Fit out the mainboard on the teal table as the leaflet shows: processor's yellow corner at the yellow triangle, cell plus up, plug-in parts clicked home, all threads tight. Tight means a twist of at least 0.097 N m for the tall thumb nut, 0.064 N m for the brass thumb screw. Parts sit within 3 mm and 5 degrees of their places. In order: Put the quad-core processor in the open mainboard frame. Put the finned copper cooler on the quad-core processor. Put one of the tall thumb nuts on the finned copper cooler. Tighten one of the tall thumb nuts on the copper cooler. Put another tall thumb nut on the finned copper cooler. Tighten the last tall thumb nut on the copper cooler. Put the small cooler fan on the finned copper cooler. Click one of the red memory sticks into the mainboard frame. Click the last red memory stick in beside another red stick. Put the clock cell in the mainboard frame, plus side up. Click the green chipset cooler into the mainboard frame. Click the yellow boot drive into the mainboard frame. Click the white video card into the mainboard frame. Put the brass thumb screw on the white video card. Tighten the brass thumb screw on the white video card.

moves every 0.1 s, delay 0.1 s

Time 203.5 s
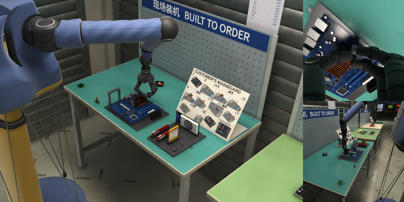C533 R494810749500600500597500476000t500486659i515514661m485502655e518660665

R497499502500547500500t500515490i500484492m500497499
R498499502499549500500t500517489i500483491m500496498e500514496
R499499502499550501500t500518487i500481489m500495497
R499499503500550500500t500520485i500480488m500495496e500513496
R500499502500550500500
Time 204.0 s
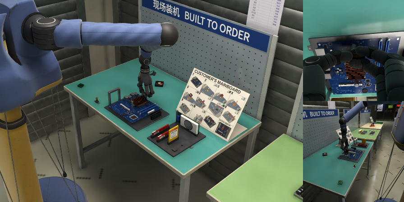C533 R493810751499600500548500412000t500486660i515514662m485500655e518667662

R501499502500549500500t500521485i500477488m500494497e500512495
R502499501499550500500i500478487
R502499501499550500500
R503500501500549500500e500511493
R503500500500550500500
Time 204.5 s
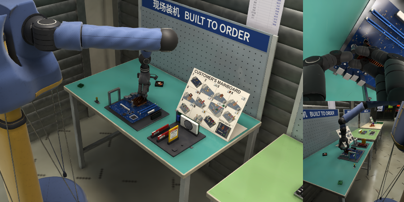C533 R493810753500600500459500409000t500486660i515514662m485499655e518673660

R503499499500550500500
R504500498499550500500e499512495
R504500498499550500500e499511496
R503500497500550500500e499511494
R503499496500550500500
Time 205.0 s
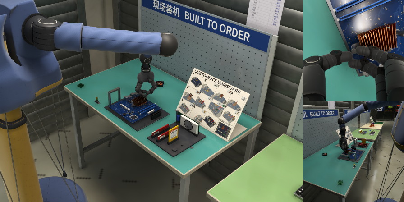C533 R494810754500600500403500477000t500487660i515514662m485499655e517678659

R502499495499550500500
R502500495499550500500t500522485i500475486m500493496e499511493
R501500495500549500500e499509494
R500499495500550500500e499509493
R500500495500549501500e499509492
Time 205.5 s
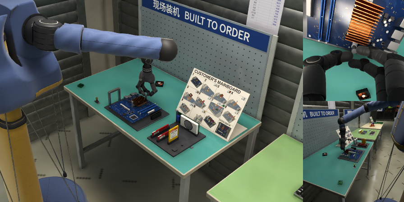C533 R496810753500600500423500564000t500488661i515515663m485499656e517683655

R499500495499549501500
R498500495499550500500
R498500496499548500500
R498500497500543500500e499507494
R498500497500534500500
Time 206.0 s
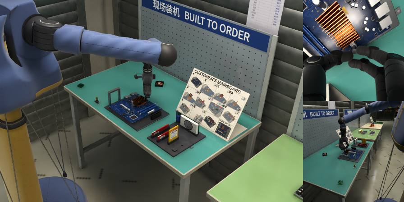C533 R497810751500600500503500600000t500488661i515515663m485499656e516688651

R498500498499520500500
hold
R499500500
R499500500500500500500
R499500500500502500500
